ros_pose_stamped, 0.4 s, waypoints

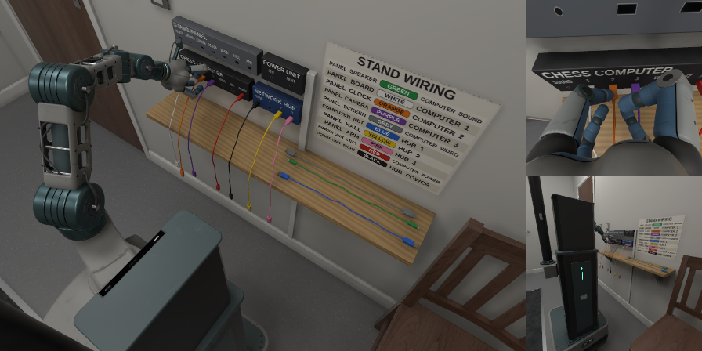R 366 -622 925, -3 -77 -64, -68 49 -55, 23, tips 0 -14 157, 21 0 125, 0 28 158, -28 0 158. Base. Camera -399 66 1693, 35 -50 -80, -82 -58 0
pose: {position: {x: 0.3661, y: -0.6216, z: 0.9249}, orientation: {x: 0.325, y: -0.845, z: 0.389, w: 0.170}}
gripper: {position: 0.0230}
thumb: {thumb_x: 0.0000, thumb_y: -0.0138, thumb_z: 0.1571}
index: {index_x: 0.0208, index_y: 0.0000, index_z: 0.1247}
middle: {middle_x: 0.0000, middle_y: 0.0282, middle_z: 0.1576}
ring: {ring_x: -0.0281, ring_y: 0.0000, ring_z: 0.1580}
base: {forward: 0.0000, left: 0.0000, turn_left: 0.000}

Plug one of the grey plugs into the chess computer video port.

pose: {position: {x: 0.3664, y: -0.6177, z: 0.9278}, orientation: {x: 0.325, y: -0.845, z: 0.389, w: 0.170}}
gripper: {position: 0.0228}
index: {index_x: 0.0208, index_y: 0.0000, index_z: 0.1246}
middle: {middle_x: 0.0000, middle_y: 0.0281, middle_z: 0.1582}
ring: {ring_x: -0.0276, ring_y: 0.0000, ring_z: 0.1582}
base: {forward: 0.0000, left: 0.0000, turn_left: -0.001}
